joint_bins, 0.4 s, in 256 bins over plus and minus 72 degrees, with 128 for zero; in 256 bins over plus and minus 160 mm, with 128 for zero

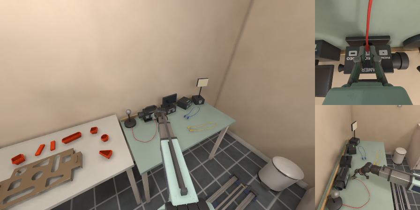R joints 23 86 122 58 14 -50 -24, 776 -268 83, 62 -6 -79, 9 100 0, 11. Torso joints 611. Base. Camera 31 126 819, 71 -41 -57, -50 -86 0

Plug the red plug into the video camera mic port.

127 128 134 135 127 128 129 1 128 128 128 128
